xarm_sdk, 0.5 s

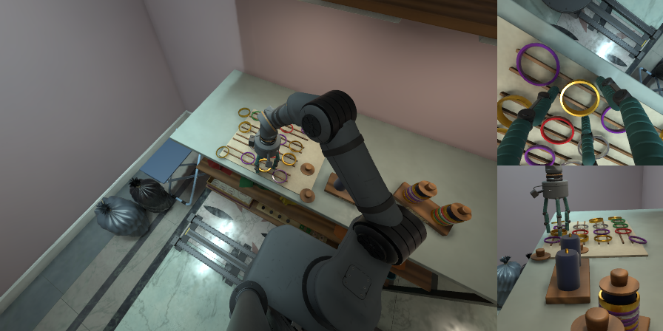R 407 346 30, 0 -1 -100, -96 28 -1, 76. Base. Camera -3 201 788, 43 24 -87, 49 -87 0
arm.set_servo_cartesian([407.4, 345.6, 30.4, -179.7, -0.2, -106.5])
arm.set_gripper_position(503)
base.move(0.0, 0.0, 0.0)

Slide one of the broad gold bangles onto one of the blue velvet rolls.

arm.set_servo_cartesian([407.5, 345.4, 30.4, -179.7, -0.2, -106.5])
arm.set_gripper_position(423)
base.move(0.0, -0.1, 0.0)
